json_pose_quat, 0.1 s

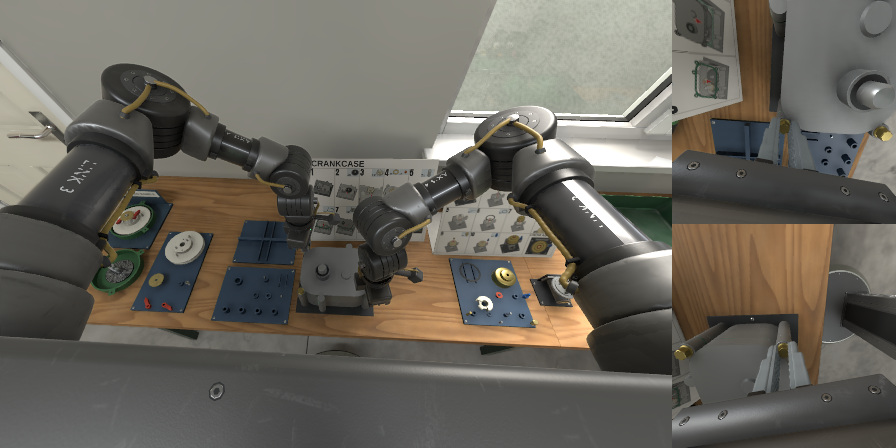R 333 -73 115, 0 -1 -100, -98 -20 0, 13. L 462 109 114, 0 0 -100, -99 14 0, 13. Base. Head 3 56. Camera 121 4 743, 56 3 -83, 5 -100 0
{"right": {"position": [0.333, -0.073, 0.115], "rotation": [0.002, 0.776, -0.631, 0.003], "gripper": 0.013}, "left": {"position": [0.462, 0.109, 0.114], "rotation": [0.002, 0.655, -0.756, 0.000], "gripper": 0.013}, "base": [0.000, 0.000, 0.000], "head": [0.051, 0.979]}

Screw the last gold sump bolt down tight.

{"right": {"rotation": [0.001, 0.771, -0.637, 0.002], "gripper": 0.000}, "left": {"rotation": [0.001, 0.651, -0.759, -0.001], "gripper": 0.000}, "head": [0.050, 0.978]}
